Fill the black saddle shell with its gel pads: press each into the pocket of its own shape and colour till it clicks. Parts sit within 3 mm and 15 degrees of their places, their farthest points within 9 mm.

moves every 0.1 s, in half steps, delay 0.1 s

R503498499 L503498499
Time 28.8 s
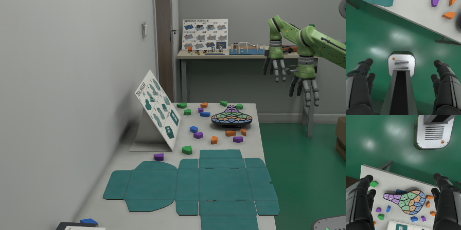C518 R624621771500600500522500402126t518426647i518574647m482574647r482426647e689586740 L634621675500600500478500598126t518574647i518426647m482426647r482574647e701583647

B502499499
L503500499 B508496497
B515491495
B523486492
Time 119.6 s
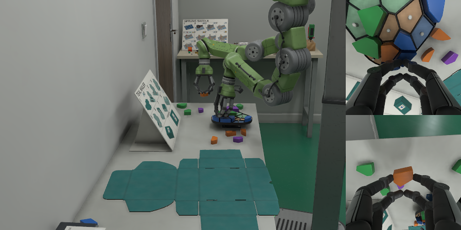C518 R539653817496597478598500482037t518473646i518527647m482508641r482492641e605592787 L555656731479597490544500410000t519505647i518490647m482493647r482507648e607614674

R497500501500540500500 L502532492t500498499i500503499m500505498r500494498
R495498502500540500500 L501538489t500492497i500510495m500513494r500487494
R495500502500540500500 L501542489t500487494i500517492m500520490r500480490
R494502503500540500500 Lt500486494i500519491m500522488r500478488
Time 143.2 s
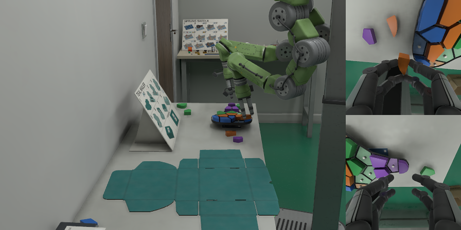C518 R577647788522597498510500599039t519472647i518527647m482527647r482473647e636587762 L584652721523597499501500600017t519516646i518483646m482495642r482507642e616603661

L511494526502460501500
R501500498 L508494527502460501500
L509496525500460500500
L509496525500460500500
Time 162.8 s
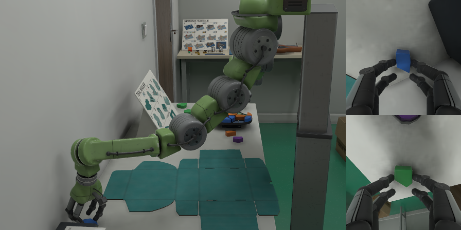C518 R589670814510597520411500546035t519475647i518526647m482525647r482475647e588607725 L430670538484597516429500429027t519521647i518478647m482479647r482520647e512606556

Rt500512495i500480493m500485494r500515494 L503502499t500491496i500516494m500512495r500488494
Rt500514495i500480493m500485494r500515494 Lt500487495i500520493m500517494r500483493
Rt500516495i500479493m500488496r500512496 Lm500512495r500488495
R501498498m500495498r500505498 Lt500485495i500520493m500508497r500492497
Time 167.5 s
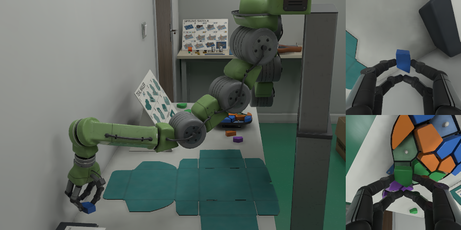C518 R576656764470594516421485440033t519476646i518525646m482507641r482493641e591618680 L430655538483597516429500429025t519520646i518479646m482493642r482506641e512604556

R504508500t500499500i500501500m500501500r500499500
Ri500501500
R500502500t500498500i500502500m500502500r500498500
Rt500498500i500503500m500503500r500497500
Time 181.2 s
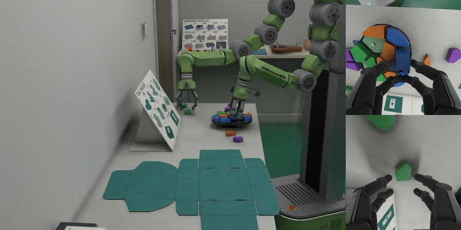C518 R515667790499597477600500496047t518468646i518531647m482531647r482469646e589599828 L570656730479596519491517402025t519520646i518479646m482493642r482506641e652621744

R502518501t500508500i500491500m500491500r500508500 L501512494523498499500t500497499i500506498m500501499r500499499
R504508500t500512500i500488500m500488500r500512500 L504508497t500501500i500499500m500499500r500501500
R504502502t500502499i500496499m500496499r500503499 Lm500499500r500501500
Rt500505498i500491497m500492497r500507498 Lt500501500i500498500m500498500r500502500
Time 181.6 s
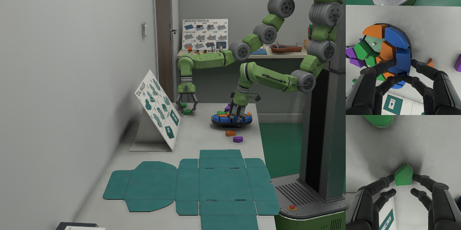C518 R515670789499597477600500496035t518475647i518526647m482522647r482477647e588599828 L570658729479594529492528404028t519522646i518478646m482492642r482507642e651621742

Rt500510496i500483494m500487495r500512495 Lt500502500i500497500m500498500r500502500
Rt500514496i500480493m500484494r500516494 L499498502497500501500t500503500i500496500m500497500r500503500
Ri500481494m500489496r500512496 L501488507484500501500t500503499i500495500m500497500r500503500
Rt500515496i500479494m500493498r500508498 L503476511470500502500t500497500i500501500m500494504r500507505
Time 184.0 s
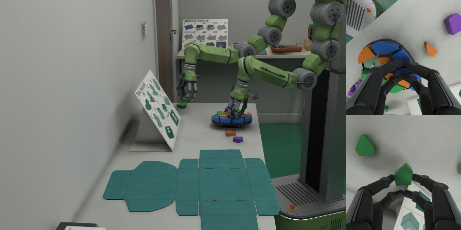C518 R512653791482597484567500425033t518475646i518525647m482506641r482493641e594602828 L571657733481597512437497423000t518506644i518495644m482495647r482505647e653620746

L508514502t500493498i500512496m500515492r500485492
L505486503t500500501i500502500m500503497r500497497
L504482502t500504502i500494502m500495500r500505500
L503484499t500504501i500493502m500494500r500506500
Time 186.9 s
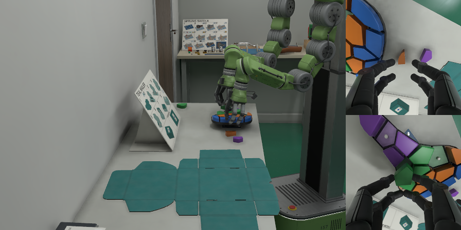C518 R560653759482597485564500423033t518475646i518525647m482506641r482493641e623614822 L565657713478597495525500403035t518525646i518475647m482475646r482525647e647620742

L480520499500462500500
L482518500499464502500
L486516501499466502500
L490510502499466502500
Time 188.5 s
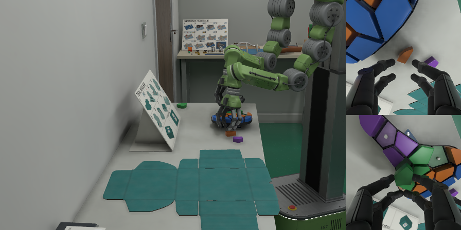C518 R560653759482597485564500424033t518475646i518525647m482506641r482493641e623614822 L559663712483597485566500425035t518525646i518475647m482475646r482525647e642619743

hold
R497508505489500490500 L502508501500496500500
R494518511477500479500 L503518499500494500500
R492520511473500474500 L502526501
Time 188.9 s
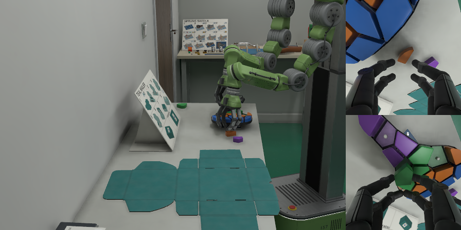C518 R560654759485597483565497424033t518475646i518525647m482506641r482493641e622614823 L559664712483597485567500426035t518525646i518475647m482475646r482525647e642619743

R492518511475500475500t500511496i500484495 L502526501t500498500i500503500m500502500r500497500
R496514507483500484500t500504499i500494499m500499500r500501500 L502520501t500492500i500508500m500508500r500491500
R501510503t500499500i500501500m500501500r500499500 L502512501t500489500i500512500m500512500r500488500
Rt500499500 Lt500499499i500503499m500503499r500497499
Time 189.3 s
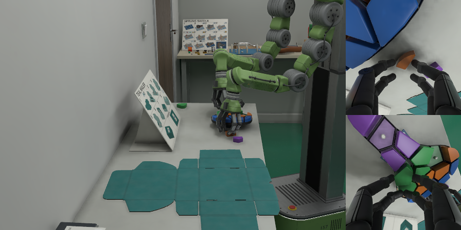C518 R559658761500594467562474426034t518475646i518525647m482506641r482492641e619615827 L559669712484597485568500427030t518523646i518477647m482477646r482522647e643620743

Rt500498500i500502500m500502500r500498500 Lt500495498i500509497m500508497r500492497
Rt500498500i500502500m500503500r500497500 Lt500491496i500516493m500513494r500487494
R502496501502500501500t500495500i500505500m500509502r500491502 Lt500485495i500520492m500519493r500481492
R503486499511500510500t500496500m500516504r500485504 Lt500489497i500514495m500511497r500489496
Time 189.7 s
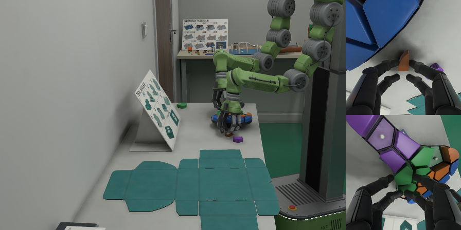C518 R559658761500594466562473426039t518472647i518527647m482508641r482491641e619616827 L559670712483597485568500427016t518517645i518485645m482488644r482512644e643620743

R507476495522500518500t500503500i500496500m500506505r500494505 Lt500494498i500508498m500499501r500500501
R511480492530500525500t500511500i500488499m500496503r500505503 L502492501t500496499i500506499m500497502r500503502
R509488491528502524500t500512500i500487500 L504484502i500507498r500502501
R507496495517502516500t500512500i500487500m500496500r500505500 L502470501
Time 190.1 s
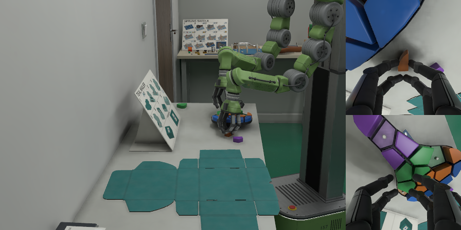C518 R559655760490597479564490424036t518474647i518526647m482518646r482482646e621614824 L559669712483597485568500427016t518516646i518484646m482492643r482507643e643620743

R504498497506500506500t500507500i500494500 L502458501t500494498i500509497m500501500r500499500
R504500502t500504499i500494498m500493498r500507498 L501448503
R504500502497500501500t500502500i500497500m500498500r500502500 L501444503
R504502502t500501500i500498500r500501500 L499452502
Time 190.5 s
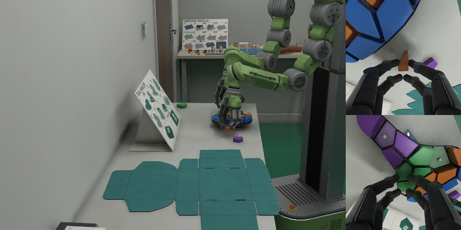C518 R560655759483598487564501423013t518485646i518515646m482512646r482488646e622614822 L560662712483597485568500427016t518516646i518485646m482492644r482508644e642619743

Rt500506498i500491497m500495497r500506497 L502466501
Rt500502500i500498500m500500501r500500501 L502480501
R502498501t500501500i500498500m500498500r500501500
Rt500505498i500493497m500492497r500507497
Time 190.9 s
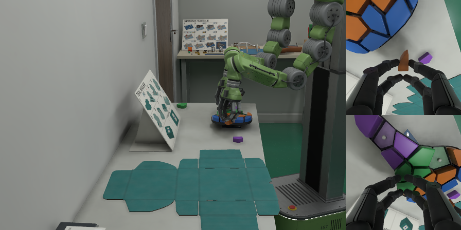C518 R560655759483597486564500423003t518489645i518509645m482508645r482493645e623614822 L560654712483597485568500427016t518516646i518485646m482492644r482507644e641617742

Rt500501500i500499500m500499500r500501500
Rt500504499i500494498m500494498r500507498
Rt500498502i500504503m500504502r500496502
Ri500504502
hold
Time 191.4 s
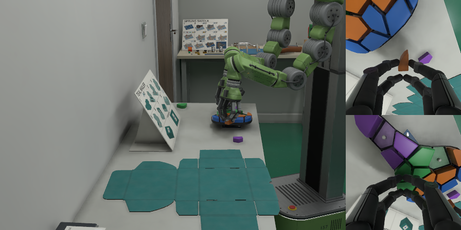C518 R560655759483597486564500423001t518491646i518507646m482508646r482492646e623614822 L559654712483597485568500427016t518516646i518485646m482492644r482507644e640617742

hold
R501506503
R503516504
R503526504
R504536505
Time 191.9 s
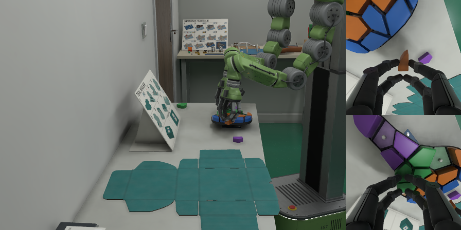C518 R560656759482597485564500423004t518490646i518510646m482510647r482490647e623615823 L560654712483597485568500427016t518516646i518485646m482492644r482507644e640617742

R504542505
R504544505
R503546506m500498499r500502499
R504540505t500502500i500497500m500495498r500505498
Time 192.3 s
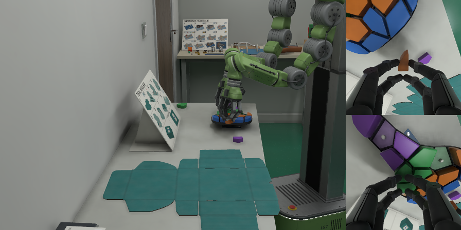C518 R560657759482597485564500423005t518490645i518511645m482510647r482490647e623614822 L560654712483597485568500427016t518516646i518485646m482492644r482507644e640617742

R504514505t500501500i500498500m500497498r500503498
R504486502t500499501i500500501m500502500r500499500
R503480499497498501500t500497501i500503501m500505501r500495501
R503482499t500497501i500503501m500505501
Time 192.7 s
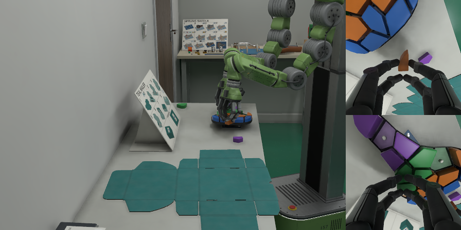C518 R560656760484598487564500423003t518490645i518510645m482508645r482492645e622614822 L559655712483597485568500427016t518516646i518485646m482492644r482507644e640617742

hold
hold
hold
hold
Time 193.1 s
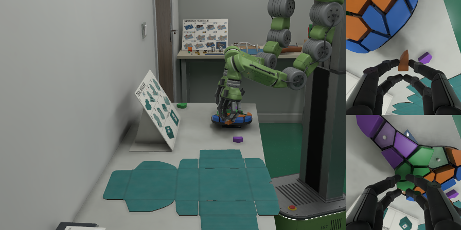C518 R561654759482597485564500424009t518488646i518512646m482512646r482488646e623614822 L560654712483597485568500427016t518516646i518485646m482492644r482507644e640617742

hold
R499500502
hold
hold
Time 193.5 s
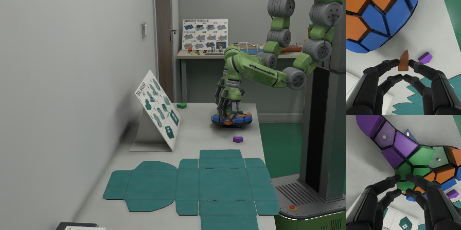C518 R560654759483597485564500423009t518488646i518512646m482513646r482488646e623614822 L559654712483597485568500427016t518516646i518485646m482492644r482507644e640617742

hold
hold
R487494516500496500500t500494500i500506500m500506500r500494500 L497496510498488499500
R471488534500492500500t500488500i500512500m500512500r500488500 L493490521498474499500
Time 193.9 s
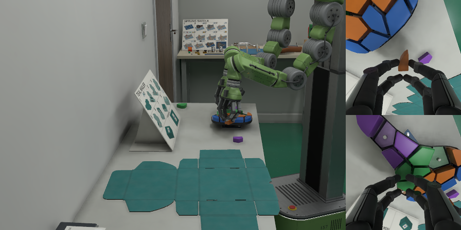C518 R560654759483597485564500423009t518488646i518512646m482513646r482488646e623614822 L560654712483597485568500427016t518516646i518485646m482492644r482507644e640617742

R453486554500490500500t500484500i500516500m500516500r500483500 L488486539500466500500
R442488567500488500500t500483500i500518500m500518500r500481500 L482484556500464500500
R437492573500486500500t500486500i500515500m500515500r500485500 L476486571500464500500t500493498i500510497m500502499r500498499
R434496574500486500500 L471486580500462500500t500492498i500512496m500504499r500496499
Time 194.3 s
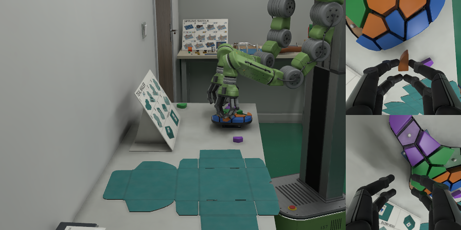C518 R551652769484597484570500428040t518471647i518528646m482528646r482472646e619613825 L557652719488597481582500443016t518516646i518485646m482492644r482507644e637616745

R434500574500488500500 L470492583500462500500t500490497i500514495m500505498r500494498
R434502574502488501500 L470496583500462500500t500489496i500516494m500507497r500493497
R437504573501488503500 L474502575500464500500t500488495i500517493m500508496r500492496
R438504571501488503500 L480506564502464501500t500486494i500519492m500510495r500490495
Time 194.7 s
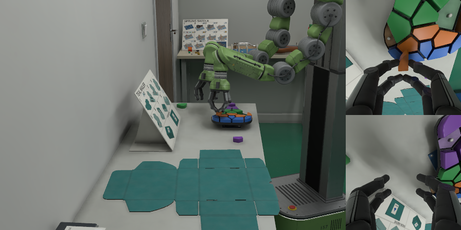C518 R537652784486597482576499435058t518463646i518537646m482537646r482463646e612611830 L551651736493597478595499468015t518516646i518485646m482493644r482506643e629612752

R438508571500488500500 L487510545502466501500
R436512570500486500500 L494510528502470501500
R438516571502486501500 L498506512500482500500
R438518571501488503500 Lt500491496i500513494m500504498r500497498
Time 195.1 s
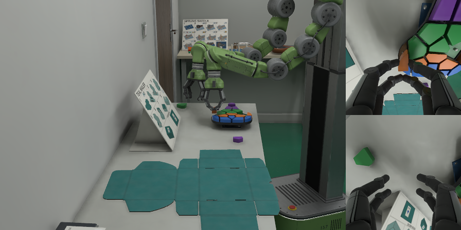C518 R523654799488597480582499443058t518463646i518537646m482537646r482463646e604608834 L547653746499597477600499492014t518515646i518485646m482494643r482505643e623608756

R439522568501488503500 L503498499502500501500t500495498i500508497m500499500r500502500
R443526565501488503500
R454528553501490503500
R469526538500490500500
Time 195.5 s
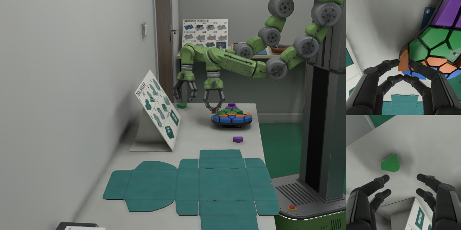C518 R510659814489597480587499451058t518463646i518537646m482537646r482463646e593604839 L547653746499597478600499495015t518516646i518485646m482492643r482507643e623608756

R486516518500494500500
hold
hold
hold
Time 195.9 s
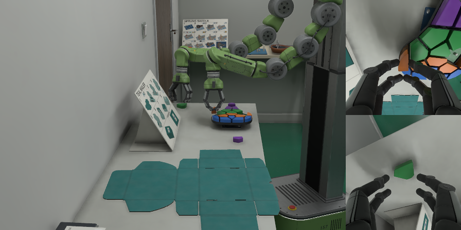C518 R505664819491597479589499455058t518463646i518537646m482537646r482463646e589601841 L547653746499597478600499495015t518516646i518485646m482492643r482507643e623608756

R503498499
hold
hold
hold
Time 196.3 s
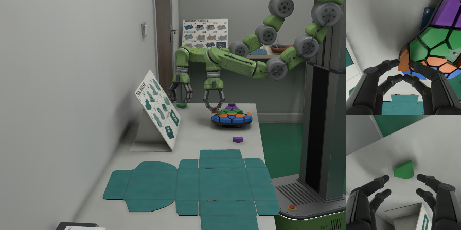C518 R505663819490597479589500455058t518463646i518537646m482537646r482463646e589601841 L547653746499597478600499495015t518516646i518485646m482492643r482507643e623608756

hold
hold
R505496498
R506496497 L504498497
hold
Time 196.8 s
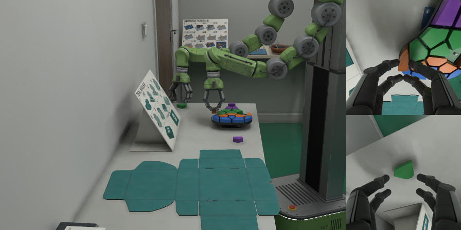C518 R506663819490597479589499455058t518463646i518537646m482537646r482463646e589601841 L547653746499597478600499495015t518516646i518485646m482492643r482507643e623608756

hold
hold
R503506499 L498508499499500486500
R503516499 L494518499498500470500
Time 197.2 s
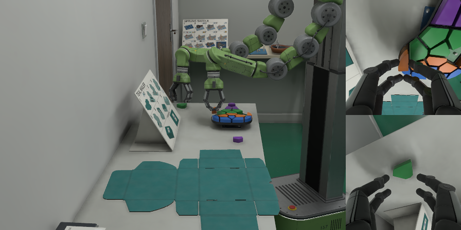C518 R506663818490597479589500455058t518463646i518537646m482537646r482463646e589601840 L547653746500597478600499495015t518516646i518485646m482492643r482507643e623608756

R503526499502500501500 L489520499497500462500t500493498i500509497m500501500r500498500
R500530500t500503500i500497500m500497500r500503500 L491516500498498465500t500494498i500508498
R503520499t500508500i500492500m500492500r500508500 L497510501499500477500t500498499i500503499r500499500
R504508500t500512500i500488500m500488500r500512500 L503506499t500501500i500499500m500499500r500501500
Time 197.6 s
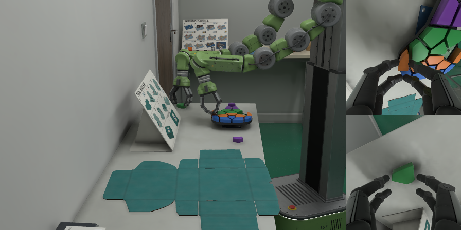C518 R506669818490597480589500455055t518464647i518536646m482536646r482464646e589602840 L545657746525594476596473496016t518516646i518484646m482492644r482507643e609595757

Rt500502500i500496500m500496500r500504500 L507504499t500502500r500502500
Rt500505498i500490498m500492498r500508498 Lt500502500i500498500m500497500r500503500
Rt500511497i500482495m500487496r500513496 Lt500503500i500498499m500497500r500504500
Rt500514496i500480494m500484495r500516495 L505496498501500503500t500508501i500495500m500491501r500509501
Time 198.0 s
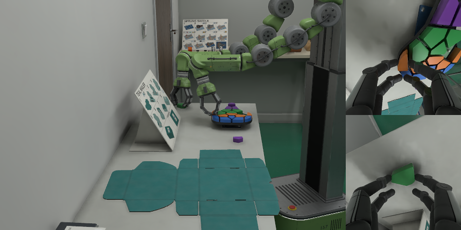C518 R506670818490597480589500455046t518468646i518531646m482526645r482474645e589603840 L545658746526593476596472495018t518516646i518482647m482491644r482509643e606591757

Rt500517496i500478494m500486496r500514496 L508486497501500516500t500510501i500494500m500490502r500511502
Rt500518496m500491498r500509498 L513478498502500530500t500501501i500502500m500498503r500503503
R505490498t500517496i500478494 L519480499503500538500t500501500i500505500m500501502r500500502
R505484498m500498500r500502500 L519486499501500537500i500505500
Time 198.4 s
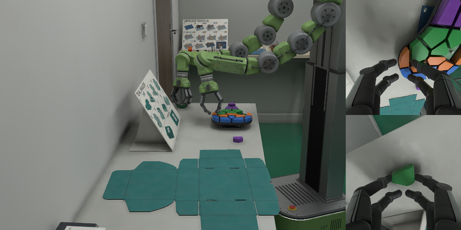C518 R506670818490597480589500455045t518470646i518531646m482510641r482490641e589603840 L546656746513596477599486495027t518522647i518479647m482483646r482517646e613600757

R501470498500508500500 L513494498501500523500t500503500i500505500m500505500r500496500
R500458500500518500500 L505498498500500509500i500505500m500505500r500496500
R496448503500528500500 Li500505500m500505500r500496500
R496446503500536500500 L501502498i500505500m500505500r500496500
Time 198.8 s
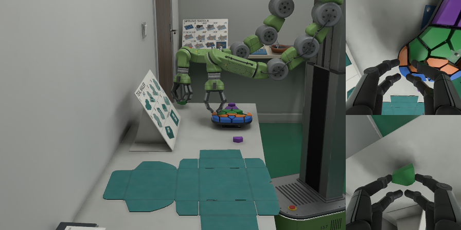C518 R506662819487597481583500445044t518470646i518531646m482509641r482491641e590602840 L547655746499597477600500495022t518524646i518486647m482489647r482513646e624609756

R499452502500538500500 L504500497i500505500m500505500r500496500
R501462503500540500500 L505502498i500505500m500505500r500496500
R501474503500540500500 L505508498i500505500m500504500r500495500
R499480502500540500500 L504518497i500505500m500503500r500495500
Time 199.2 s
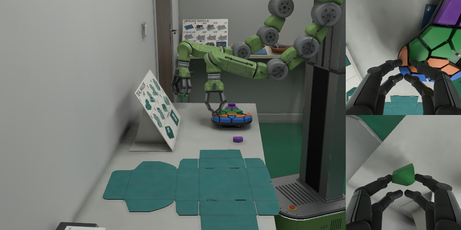C518 R505654819482597485564500423044t518470646i518531646m482509641r482491641e592603839 L548656746499597477600500495016t518524646i518492646m482494647r482508647e624609756

R499490502500540500500 L504528497t500499500i500502499m500503499r500498499
R498496504500540500500 L509540496t500494498i500506497m500510495r500492496
R499502502500538500500 L514546496t500488497i500512495m500517492r500485493
R496502503500540500500 L513550493t501485497i500515493m500521489r500481490
